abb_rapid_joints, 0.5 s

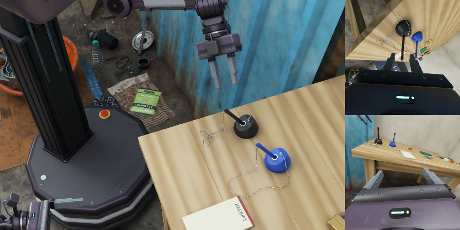R joints -10 61 -38 67 27 59 -139, 444 -396 39, 74 67 -7, 65 -68 34, 110. L joints 8 -8 16 103 -73 -58 -18, 556 108 139, 57 -49 -66, 82 34 46, 40. Torso joints 776. Camera 1032 -713 1223, -39 47 -79, 81 58 -5
T_ROB_R: MoveAbsJ [-9.8,61.0,-37.9,67.3,27.1,59.2,-138.9], vmax, fine, tool0;
T_ROB_R: g_MoveTo 110.0;
T_ROB_L: MoveAbsJ [8.4,-8.0,16.2,103.2,-72.7,-58.4,-17.9], vmax, fine, tool0;
T_ROB_L: g_MoveTo 39.6;
Set_torso [775.7];

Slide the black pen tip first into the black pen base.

T_ROB_R: MoveAbsJ [-9.7,61.0,-37.9,67.3,27.1,59.2,-138.9], vmax, fine, tool0;
T_ROB_L: MoveAbsJ [9.1,-1.3,15.5,108.2,-83.7,-54.2,-2.1], vmax, fine, tool0;
